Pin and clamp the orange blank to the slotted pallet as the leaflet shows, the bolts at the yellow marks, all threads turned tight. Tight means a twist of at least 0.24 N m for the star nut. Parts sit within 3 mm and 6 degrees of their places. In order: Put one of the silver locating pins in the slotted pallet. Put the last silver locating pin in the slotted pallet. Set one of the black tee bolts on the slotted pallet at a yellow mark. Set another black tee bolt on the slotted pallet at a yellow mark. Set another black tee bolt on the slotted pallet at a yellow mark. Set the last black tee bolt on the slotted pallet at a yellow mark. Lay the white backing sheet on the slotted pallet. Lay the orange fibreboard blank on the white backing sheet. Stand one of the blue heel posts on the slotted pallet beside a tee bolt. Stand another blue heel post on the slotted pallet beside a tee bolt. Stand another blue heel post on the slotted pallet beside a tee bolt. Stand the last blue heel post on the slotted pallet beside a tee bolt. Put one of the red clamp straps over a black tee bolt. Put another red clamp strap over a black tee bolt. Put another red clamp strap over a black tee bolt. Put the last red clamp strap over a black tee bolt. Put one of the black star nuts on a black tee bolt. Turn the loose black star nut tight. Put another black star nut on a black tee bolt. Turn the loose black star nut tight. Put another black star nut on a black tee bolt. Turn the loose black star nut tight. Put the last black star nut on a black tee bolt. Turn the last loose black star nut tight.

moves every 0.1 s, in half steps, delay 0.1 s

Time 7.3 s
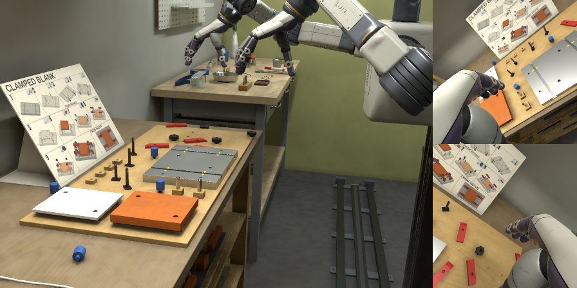C517 R492556642500600500403500522096t515488623i521606624m504606625r487607622l472604602e563533701 L530545538500600500598500478096t515512623i521394624m504394625r487393622l472396602e592539472

hold
B500504502
B500514507
B500528515
B500541522
B501552527
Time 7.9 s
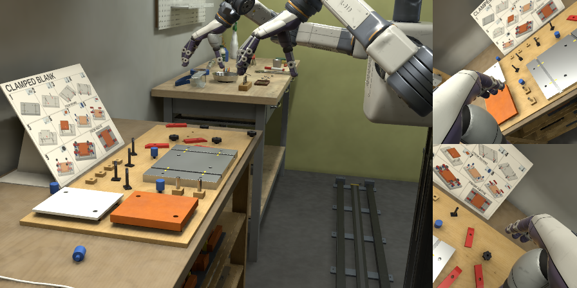C517 R489556627500600499402500518096t515488623i521606624m504606625r487607622l472604602e557533687 L531545525500600499598500482096t515512623i521394624m504394625r487393622l472396602e595539459

B502558531
B503562533
B505561533
B507558531
B507550527
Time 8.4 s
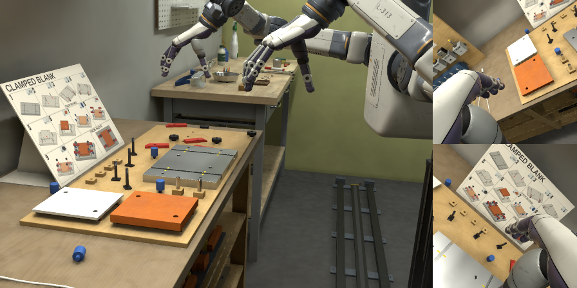C517 R479556575500600500400500507096t515488623i521606624m504606625r487607622l472604602e540533645 L533545479500600500600500494096t515512623i521394624m504394625r487393622l472396602e604540423

B506541522
B505529515
B503515508
hold
hold
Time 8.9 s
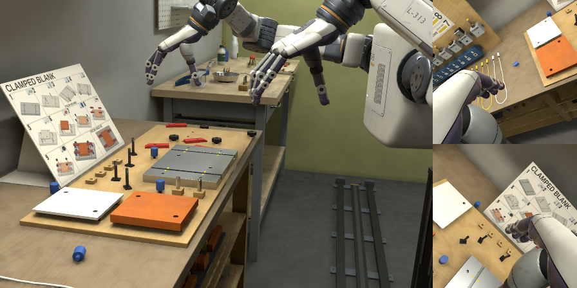C517 R475556553500600501400500502096t515488623i521606624m504606625r487607622l472604602e533532626 L534546460500600501600500499096t515512623i521394624m504394625r487393622l472396602e608540408

hold
hold
hold
hold
hold
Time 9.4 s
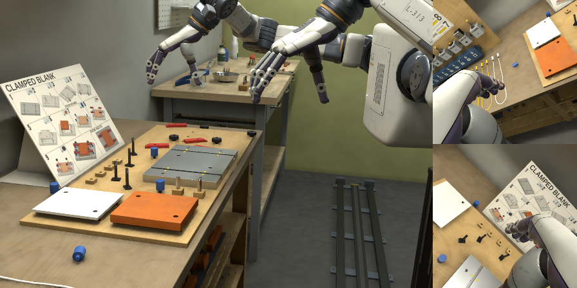C517 R475556554500600500400500502096t515488623i521606624m504606625r487607622l472604602e533533627 L534546461500600500600500499096t515512623i521394624m504394625r487393622l472396602e608539409

hold
hold
hold
hold
R500504500 L500506500
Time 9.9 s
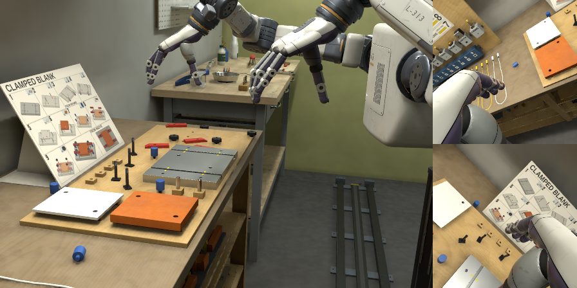C517 R475556554500600500400500502096t515488623i521606624m504606625r487607622l472604602e533533627 L534545461500600500600500499096t515512623i521394624m504394625r487393622l472396602e608539409

R500518500e500518500 L500518500e500518500
R500534500e500536500 L500534500e500534500
R500544500e500544500 L500542500e500542500
R498538500e500538500 L498538500e500538500
R500528500e500528500 L500526500e500526500
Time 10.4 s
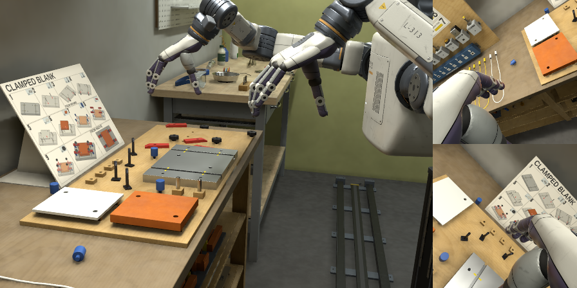C517 R475564554500600500400500502096t515488623i521606624m504606625r487607622l472604602e533540627 L534553461500600500600500498096t515512623i521394624m504394625r487393622l472396602e608547409

L500510500
hold
R500498500
hold
L500502500
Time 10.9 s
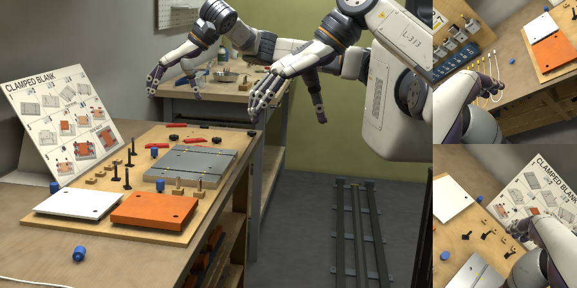C517 R475565554500600500400500502096t515488623i521606624m504606625r487607622l472604602e533542627 L534554461500600500600500499096t515512623i521394624m504394625r487393622l472396602e608549409

hold
hold
R502504498497500497500
R505506495491500496500
R508510492487498493500e503506513
R513512489482498490500e503502513
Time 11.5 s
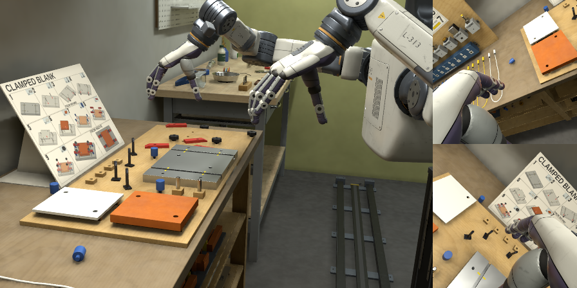C517 R476566553502600496400502501096t515488623i521606624m504606625r487607622l472604602e533543628 L534555461500600500600500499096t515512623i521394624m504394625r487393622l472396602e608549409

R516514485478500487500e506504520
R520512482473500484500e505510522
R525512479468500480500e506512526
R530512478463502475500e508512528
R532506475459504472500e510510529
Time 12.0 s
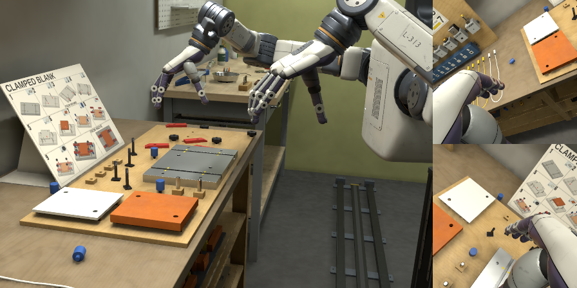C517 R482569548515595474401516499096t515488623i521606624m504606625r487607622l472604602e535545633 L534555461500600500600500499096t515512623i521394624m504394625r487393622l472396602e608549409

R534498475454506469500e512514536
R537490473448508466500e512516536
R538482476445510461500e515518540
R537472480443514454500e517520541 Le500502502
R535458483440518449500e519520543
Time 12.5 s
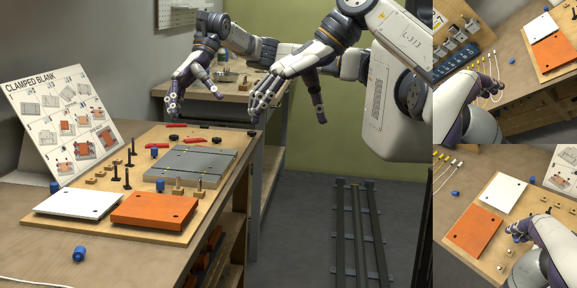C517 R493564539538562432411546492096t515488623i521606624m504606625r487607622l472604602e538548643 L534555461500600500600500499096t515512623i521394624m504394625r487393622l472396602e608549409

R529450490438520447500e521520544
R520438501435524442500e524518547
R509430512435526436500e528522547
R497424524433528432500e529518545
R483422537432532427500e534518549
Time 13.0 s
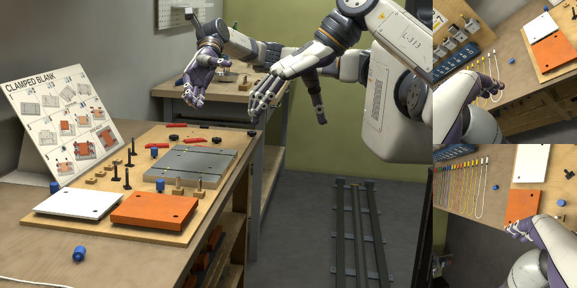C517 R497548538537501407437573475096t515488623i521606624m504606625r487607622l472604602e545553654 L534554461500600500600500499096t515512623i521394624m504394625r487393622l472396602e608549409

R467426554433534423500e538522550
R453432569432534419500e537518545
R442446585433536417500e541518546
R433462598434538413500e545518547
R428480611434538411500e547516546
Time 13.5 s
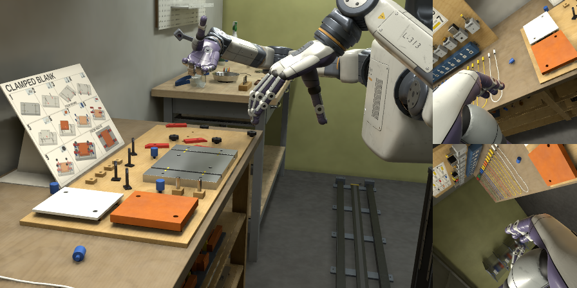C517 R485528555485438423479578441096t515488623i521606624m504606625r487607622l472604602e555557666 L534555461500600500600500499096t515512623i521394624m504394625r487393622l472396602e608549409

R425506620434538409500e546514541
R428528629434538409500e550510542
R436552629436538410500
R448572630437540408500
R463590627439540408500
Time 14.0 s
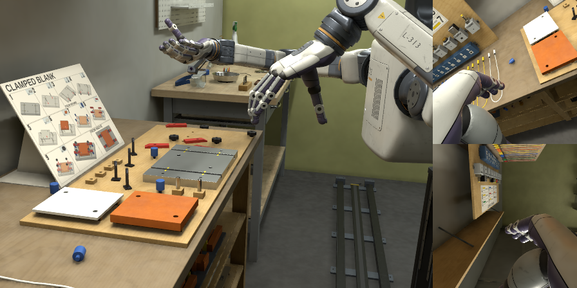C517 R463537592413454483501533406096t515488623i521606624m504606625r487607622l472604602e567560676 L534555461500600500600500499096t515512623i521394624m504394625r487393622l472396602e608549409

R481604621440538411500e552502532
R501614611442538411500e553502530
R519616607446540414500e553500528
R530602613448544421500e553496526
R538582630450548429500e558492525
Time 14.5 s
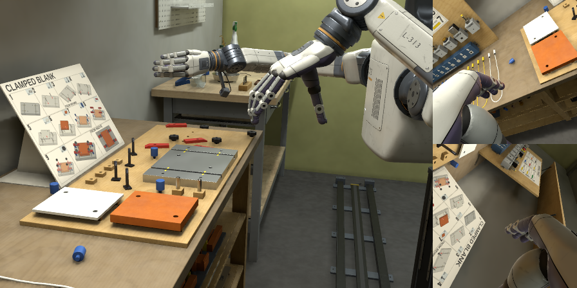C517 R463565620405522520478493403096t515488623i521606624m504606625r487607622l472604602e581560684 L534555461500600500600500499096t515512623i521394624m504394625r487393622l472396602e608549409

R549564638453550436500e566488527
R558550632456550441500e563488522
R568542618458546443500
R575534601459542448500
R578524583462538452500
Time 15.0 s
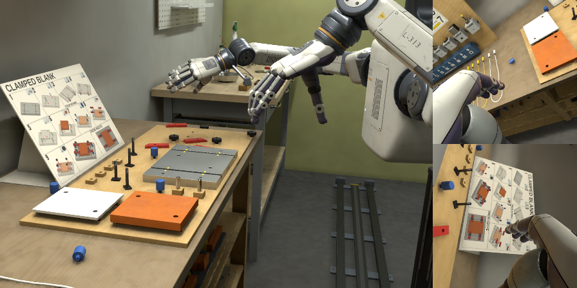C517 R482582655448580531430481431096t515488623i521606624m504606625r487607622l472604602e598556689 L534555461500600500600500499096t515512623i521394624m504394625r487393622l472396602e608549409

R579516569465536457500
R576508554468532462500
R570502543471526465500
R564498533474522470500
R558496525477520474500
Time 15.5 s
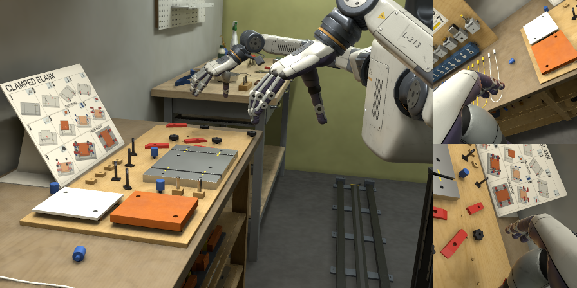C517 R500585667481597516412490454096t515488623i521606624m504606625r487607622l472604602e609551691 L534555461500600500600500499096t515512623i521394624m504394625r487393622l472396602e608549409

R549492517480516479500
R540492513484512482500
R531492509487510485500
R523494505490506490500
R514496503495504495500
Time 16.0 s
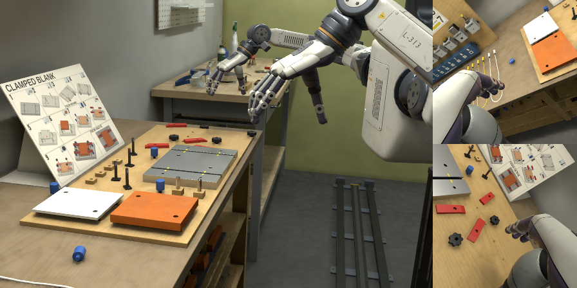C517 R512583670499600501406499466096t515488623i521606624m504606625r487607622l472604602e615549691 L534555461500600500600500499096t515512623i521394624m504394625r487393622l472396602e608549409

R506498501498502498500
R502500500
hold
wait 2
L498500500
L494504499504500501500
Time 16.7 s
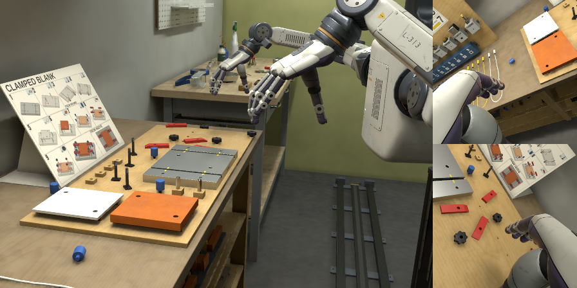C517 R513583671500600500406500467096t515488623i521606624m504606625r487607622l472604602e615548691 L534555461500600500600500499096t515512623i521394624m504394625r487393622l472396602e608549409

L491508496506498499500
L487512495508498500500
L481516494512498501500e491528502
L476520497514498501500e487542501
L469524499516500500500e481542504
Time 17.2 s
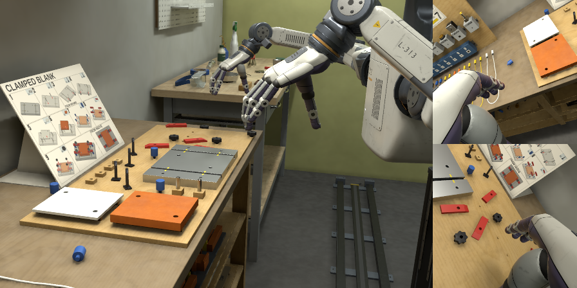C517 R513583670500600500406500467096t515488623i521606624m504606625r487607622l472604602e615548691 L530559460500599510600500500096t515512623i521394624m504394625r487393622l472396602e607555409

L464528504516500500500e476546505
L459532507518502500500e473546508
L453534516521504499500e462550512
L447536525519506498500e451550516
L442538538518508500500e444548520
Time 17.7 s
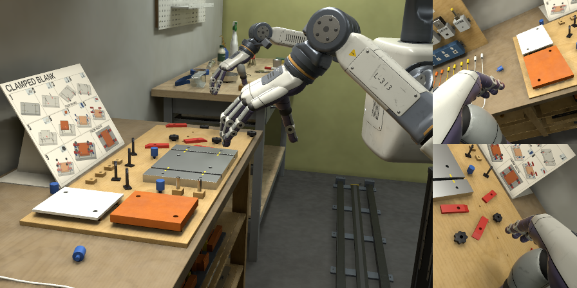C517 R513583670500600500406500467096t515488623i521606624m504606625r487607622l472604602e615549691 L518567465502596526600499496096t515512623i521394624m504394625r487393622l472396602e598567411

L437538551516510500500e439544523
L437536562515512499500e432536528
L436534574510514500500e427528531
L435532586508516500500e422520536
L439528595504518501500e419510539
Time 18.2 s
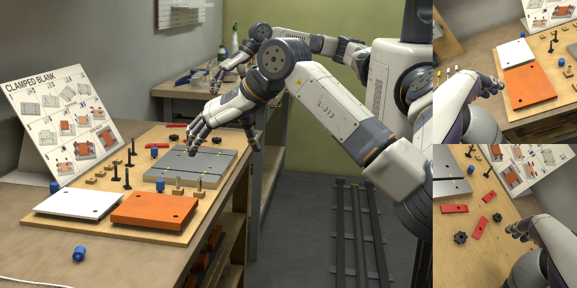C517 R513583670500600500406500467096t515488623i521606624m504606625r487607622l472604602e615549691 L504575481507593535599498485096t515512623i521394624m504394625r487393622l472396602e580575419

L444524602500520502500e418502543
L449522605495520503500e420492543
L453518606493520505500e422482546
L458516603488520506500e426474547
L465512599486520509500e429466550
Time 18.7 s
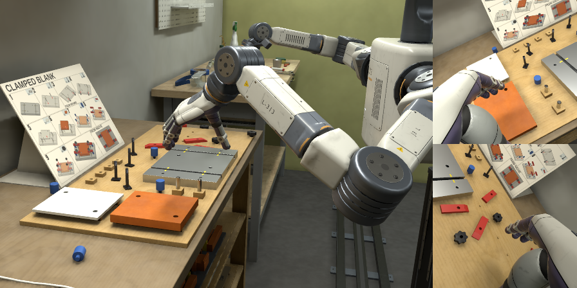C517 R513583670500600500406500467096t515488623i521606624m504606625r487607622l472604602e615548691 L491580507511595529595499468096t515512623i521394624m504394625r487393622l472396602e560572431

L471512590484518509500e438464547
L476510581481516510500e445460545
L478510569481514510500e451458544
L482508560481512510500e461460538
L485506550484512509500e468460534
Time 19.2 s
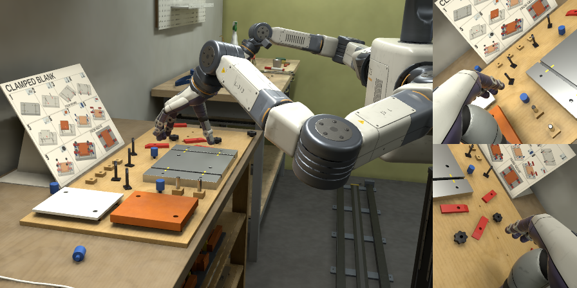C517 R513583671500600500406500467096t515488623i521606624m504606625r487607622l472604602e615548691 L485583527506599512589500455096t515512623i521394624m504394625r487393622l472396602e546562443

L487506540486510509500e472464533
L487504530488508508500e480468524
L491502523488506506500e486472517
L493502515491504504500e488480516
L498502510495502503500e494492509
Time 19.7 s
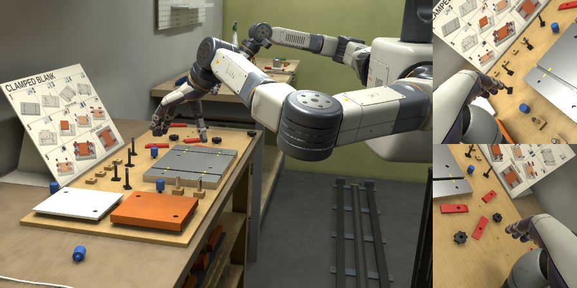C517 R513583670500600500406500467096t515488623i521606624m504606625r487607622l472604602e615549691 L482584534501600500586499449096t515512623i521394624m504394625r487393622l472396602e541554449

hold
hold
hold
Lm500501500
Li498500500m500515500r500508501l500501501
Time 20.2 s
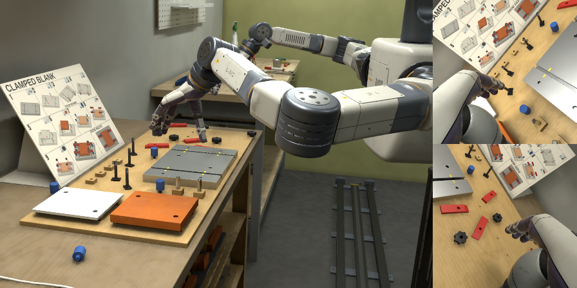C517 R513583670500600500406500467096t515488623i521606624m504606625r487607622l472604602e615549691 L482584534500600500586500449096t515512623i521394624m504394625r487393622l472396602e541554449

Li496500500m500547485r500538496l502520507
Li495500500m501556465r502563471l505552499
Lm502543453r502555450l507563472
Li498500500m502519463r502529451l505543452
Lr501506472
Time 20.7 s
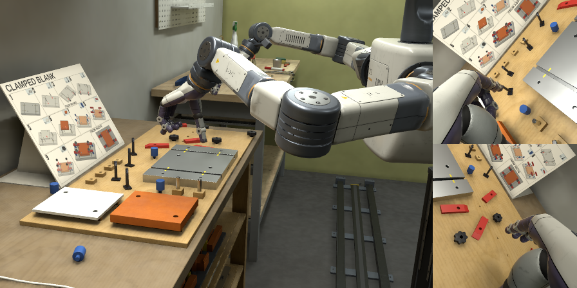C517 R513583670500600500406500467096t515488623i521606624m504606625r487607622l472604602e615549691 L482584534500600500586500449072t515512623i516396624m506455581r489460577l479461580e541554449

Ll500500481
Lr501499497
L502504498t500489501i499511501r500499498l501500498
L511512498502502502500
L525528498502506502500t500486501i500513501r500500499
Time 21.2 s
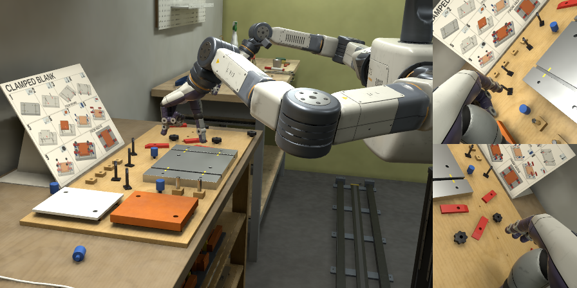C517 R513583671500600500406500467096t515488623i521606624m504606625r487607622l472604602e615549691 L483585534500600500586500448059t515504624i515404625m506457575r490459567l479461560e541555449

L542548495502512502500t500488500i500513500
L548562495501514504500t500487500i500513500
L544568496503512505500t500487500i500512500
L530562496t500488500i500512500
L515548499502504500500t500489500i500512500
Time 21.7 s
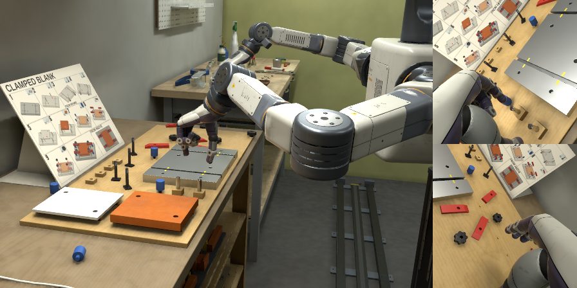C517 R513583670500600500406500467096t515488623i521606624m504606625r487607622l472604602e615549691 L493600533497600502581504441031t515486624i515422625m506457575r490460566l479461560e547563442

L504528501t500491500i500512500
L500512500t500491500i500505500
Lt500493500i500505500
Lt500492498i501510498m500500499r500500499l500500499
L500500500t500497500i500503500r499500500
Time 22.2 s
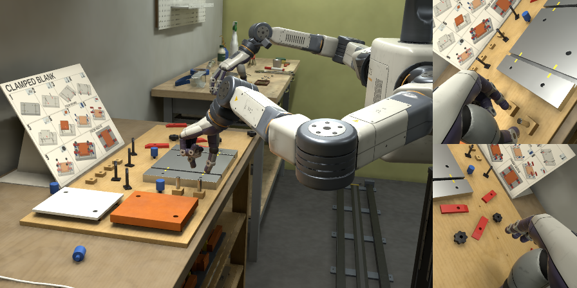C517 R513583670500600500406500467096t515488623i521606624m504606625r487607622l472604602e615549691 L493603533497600503580504440012t515473624i515434625m506457574r490460566l479461560e548565441

L500502500t501489497i502511497m500500498r500500499l500500499
L500512500t500499500i500501500m500499500r500500501
L500526500t500502501i499496501m500500501e502504498
L498542500l500500501
L498550502i499495501
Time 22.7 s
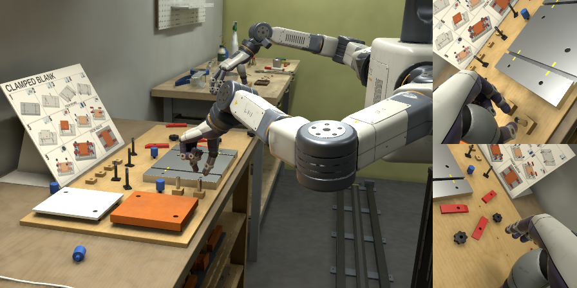C517 R513583670500600500406500467096t515488623i521606624m504606625r487607622l472604602e615548691 L493608533497600502580504440010t515471624i515436625m506457574r490460566l479461559e548566441

L500548502
L500536502
L500518500
Lr500500499
hold
